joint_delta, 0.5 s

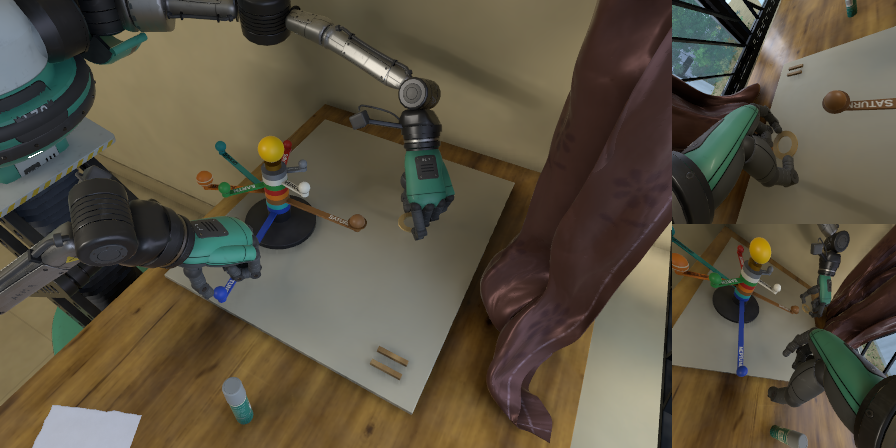R joints 65 27 -41 96 72 -85 -22, 537 -39 154, 0 0 -100, 32 95 0, 37, tips 15 11 124, 15 82 125, 6 44 75, -10 40 66, -21 39 60. L joints 99 36 -102 47 126 -54 -53, 692 249 73, 0 1 -100, -61 79 1, 25, tips 17 -19 107, 17 -73 108, 6 -45 63, -10 -42 57, -22 -41 51. Torso joints 190. Base. Camera 838 -269 641, -34 58 -74, 86 50 0

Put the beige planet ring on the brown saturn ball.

R501500500500500499501499t500500500i500500500m500500500r500500500l500500500 L557541502639519420435485t500495499i501506498m500500500r500500500l501500500 B500500500
